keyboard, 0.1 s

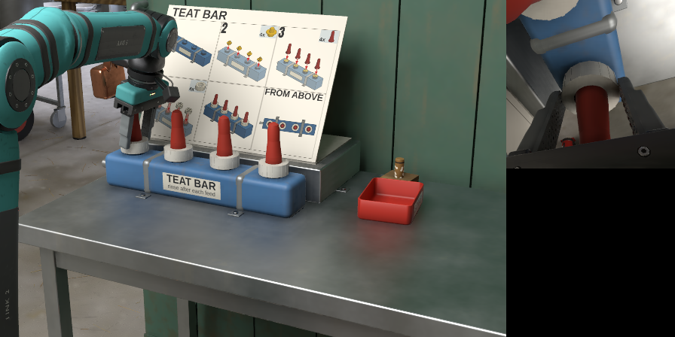R -243 482 1601, -21 97 13, -53 0 -85, 55. Camera 583, 0 32 95, 100 1 0

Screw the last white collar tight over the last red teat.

> a1 e10 x12
